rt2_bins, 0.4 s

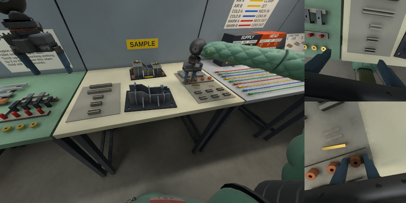R 724 -364 25, 0 0 -100, 4 100 0, 37. L 572 311 213, 0 0 -100, -4 -100 0, 110. Camera 143 -13 389, 73 -12 -67, -16 -99 0

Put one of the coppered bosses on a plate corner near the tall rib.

0 128 128 127 128 128 128 255 128 128 128 128 128 128 0
